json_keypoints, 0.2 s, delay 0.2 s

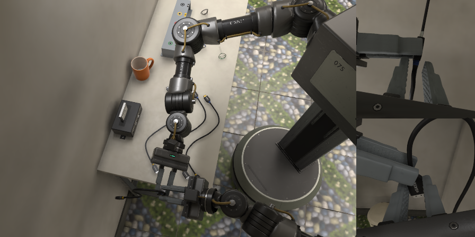R 727 -64 323, 71 68 -18, 70 -66 28, 21. L 726 -48 347, 69 -65 -32, 68 73 -1, 21. Camera 746 110 1203, -19 -37 -91, -85 52 -3
{"right": {"points": [642.4, -145.9, 344.6, 713.2, -50.6, 317.5, 741.8, -77.4, 328.9]}, "left": {"points": [643.0, 30.2, 385.5, 739.7, -33.0, 347.1, 711.8, -62.8, 347.6]}}

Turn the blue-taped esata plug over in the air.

{"right": {"points": [642.2, -145.6, 344.8, 720.1, -57.0, 320.6, 734.4, -70.4, 326.3]}, "left": {"points": [644.7, 29.3, 385.4, 734.4, -41.4, 347.2, 720.7, -56.0, 347.4]}}
